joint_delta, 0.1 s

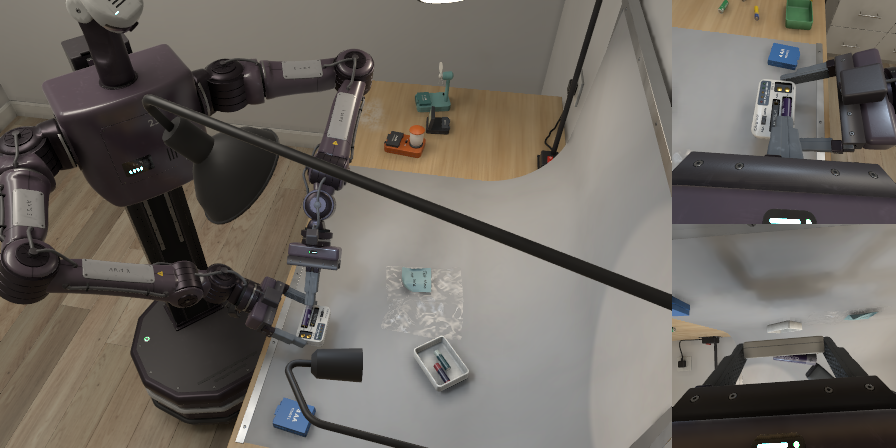R joints 87 17 -122 97 4 -32 -81, 548 135 87, 61 64 -47, -72 69 -1, 93. L joints 87 71 -104 119 -30 -9 -94, 522 165 118, 52 -48 -71, -68 -73 0, 0. Torso joints 687. Camera 1202 -149 1131, -60 34 -72, 53 84 -4

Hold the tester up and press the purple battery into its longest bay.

R500500500501502501499490 L493490498492508496498500
